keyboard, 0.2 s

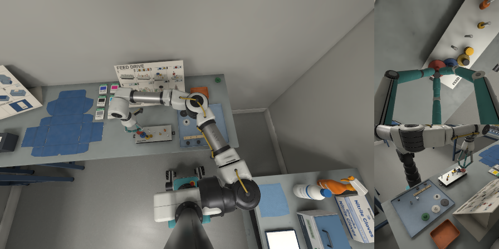R -314 910 318, 0 100 0, 13 0 -99, 10, tips 0 -11 199, 10 6 199, -10 6 199. Base. Camera 1791, 0 93 36, 100 0 0

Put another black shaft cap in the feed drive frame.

> f5 x10
